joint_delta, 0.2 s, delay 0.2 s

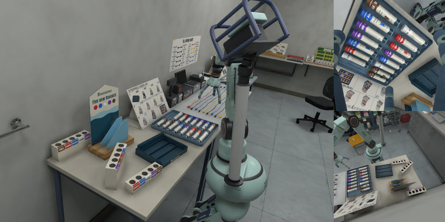R joints 63 7 104 8 66 -156, 204 -370 276, 0 0 -100, 0 100 0, 142, tips 0 -82 147, 71 41 147, -71 41 147. Torso joints 278. Base. Camera -116 1204 853, 34 -84 -41, -90 -42 11

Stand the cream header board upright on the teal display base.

R505502499501500495500 B530526449
